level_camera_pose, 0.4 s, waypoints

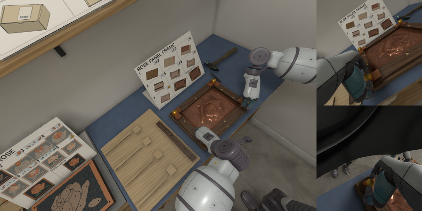R 364 761 441, -3 100 -5, -35 -5 -94, 14, tips 24 34 133, 26 82 135, 9 54 93. L 110 761 237, -1 100 5, 59 4 -81, 13, tips 24 -34 133, 26 -82 135, 9 -54 93. Base. Camera 1607, -14 84 53, 99 16 0
R591690360497600495465495406014t500500500i500500500m500500500 L527690309499600505559504419013t500500500i500500500m500500500 B500500500

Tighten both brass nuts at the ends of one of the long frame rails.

R591690361497600496436495424010t500503499i500496500m500500498 L527690310499600505528505404010t500497499i501504500m500500499
